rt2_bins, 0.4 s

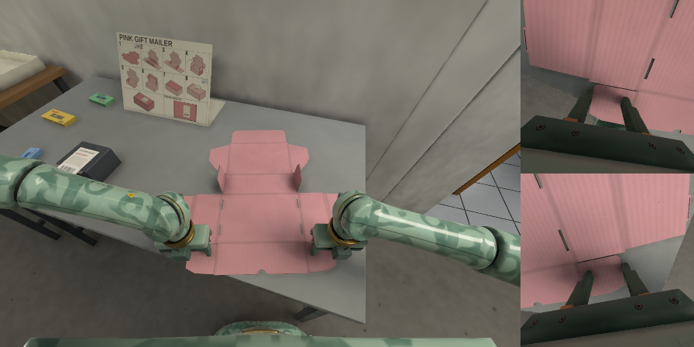R 324 -172 794, 0 5 -100, 1 -100 -5, 52. L 322 167 794, 0 -5 -100, 1 -100 5, 51. Base. Head 0 52. Camera 144 0 1357, 62 0 -79, 0 -100 0

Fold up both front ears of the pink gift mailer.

0 128 129 145 127 130 129 141 125 125 145 127 129 130 143 128 128 128 128 128
